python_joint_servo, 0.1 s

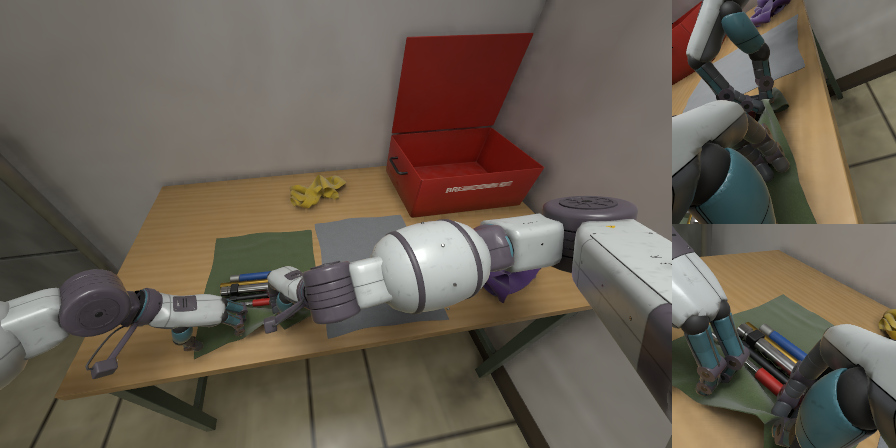R joints 90 41 -96 132 24 -68 89, 511 49 844, -6 23 -97, 96 29 2, 0, tips 21 53 151, 29 70 153, 6 67 152. L joints 87 71 -89 126 83 -40 -27, 495 198 821, 0 1 -100, -26 97 0, 68, tips 21 -14 153, 30 -102 155, 6 -102 154. Torso joints 460. Base. Head -12 45. Camera 205 -17 1420, 69 -15 -71, -21 -98 0
right.servo_j([1.567, 0.711, -1.669, 2.310, 0.425, -1.194, 1.555])
right.gripper.move(0.000)
right.move_thumb(0.021, 0.053, 0.151)
right.move_index(0.029, 0.070, 0.153)
right.move_middle(0.006, 0.067, 0.152)
left.servo_j([1.520, 1.244, -1.561, 2.194, 1.447, -0.701, -0.467])
left.gripper.move(0.068)
left.move_thumb(0.021, -0.014, 0.153)
left.move_index(0.030, -0.102, 0.155)
left.move_middle(0.006, -0.102, 0.154)
torso.move(0.460)
base.move(0.000, 0.000, 0.000)
head.move(-0.211, 0.786)

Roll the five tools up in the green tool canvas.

right.servo_j([1.569, 0.712, -1.667, 2.309, 0.429, -1.193, 1.553])
right.move_thumb(0.025, 0.073, 0.142)
right.move_index(0.029, 0.055, 0.148)
right.move_middle(0.006, 0.063, 0.150)
left.servo_j([1.519, 1.240, -1.563, 2.191, 1.439, -0.705, -0.460])
left.move_thumb(0.022, -0.014, 0.153)
left.move_index(0.030, -0.101, 0.155)
